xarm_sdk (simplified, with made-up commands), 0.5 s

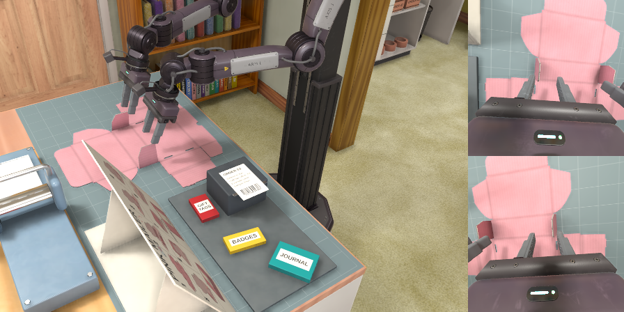R 582 -77 948, 34 8 -94, 0 -100 -8, 44. L 582 84 947, 35 -7 -94, 1 -100 8, 44. Base. Camera 974 1058 1711, -44 -64 -63, -84 55 4
right.set_servo_cartesian([582.0, -77.1, 947.8, -175.1, -19.9, -1.4])
right.set_gripper_position(341)
left.set_servo_cartesian([582.1, 83.9, 947.2, 174.9, -20.1, 2.2])
left.set_gripper_position(342)
base.move(0.0, 0.0, 0.0)

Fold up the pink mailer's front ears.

right.set_servo_cartesian([479.9, -126.7, 916.9, -175.5, -7.7, -0.4])
left.set_servo_cartesian([479.0, 132.2, 917.7, 175.7, -7.7, 0.9])
base.move(0.2, 0.0, 0.0)
